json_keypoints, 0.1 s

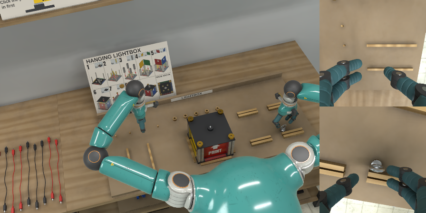R 377 -328 87, 1 -1 -100, 28 -96 1, 44, tips 0 -31 145, 12 30 146, -12 30 146. L 457 304 205, 0 0 -100, -100 5 0, 34, tips 0 26 146, 12 -25 147, -12 -25 146. Base. Camera -558 350 1549, 63 -8 -77, -22 -97 -8
{"right": {"points": [375.4, -327.1, 207.3, 368.1, -297.7, 86.9, 385.8, -359.3, 87.8], "thumb": [0.0, -31.0, 145.2], "index": [11.5, 30.1, 146.4], "middle": [-11.5, 30.2, 146.4]}, "left": {"points": [456.3, 304.1, 324.6, 429.4, 304.9, 204.5, 483.8, 302.3, 204.7], "thumb": [0.0, 26.5, 145.7], "index": [11.5, -25.0, 146.5], "middle": [-11.5, -25.2, 146.2]}, "base": [0.0, 0.0, 0.000]}

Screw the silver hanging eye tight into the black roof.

{"right": {"points": [373.0, -333.2, 199.3, 363.5, -304.6, 78.9, 385.9, -364.3, 79.8], "thumb": [0.0, -30.5, 145.1], "index": [11.5, 29.8, 146.4], "middle": [-11.5, 30.3, 146.3]}, "left": {"points": [456.4, 304.1, 324.5, 429.5, 304.9, 204.5, 483.8, 302.4, 204.6], "thumb": [0.0, 26.4, 145.8], "index": [11.5, -25.1, 146.5], "middle": [-11.5, -25.0, 146.2]}, "base": [0.0, -0.1, 0.000]}
